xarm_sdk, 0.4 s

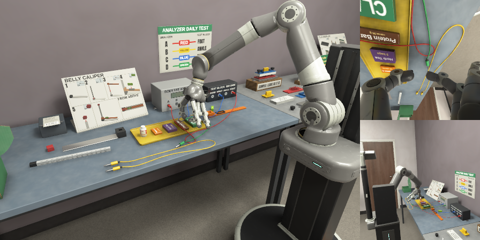R 411 -429 105, 35 8 -93, -12 99 4, 26, tips 0 -26 158, 30 122 159, 0 24 160, -30 125 157. Base. Camera 933 467 604, -43 -79 -43, -88 48 -1
arm.set_servo_cartesian([411.0, -428.6, 104.9, 177.5, 20.9, -174.3])
arm.set_gripper_position(147)
arm.move_thumb(0.0, -25.6, 157.6)
arm.move_index(30.3, 122.1, 159.4)
arm.move_middle(0.0, 24.0, 160.1)
arm.move_ring(-30.3, 124.7, 157.0)
base.move(0.0, 0.0, 0.0)

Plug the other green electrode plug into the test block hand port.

arm.set_servo_cartesian([432.1, -401.9, 82.9, 171.6, 26.7, -166.4])
arm.set_gripper_position(146)
arm.move_thumb(0.0, -26.4, 157.8)
arm.move_index(30.3, 124.8, 156.8)
arm.move_middle(0.0, 23.8, 160.0)
base.move(-0.2, 0.0, 0.0)
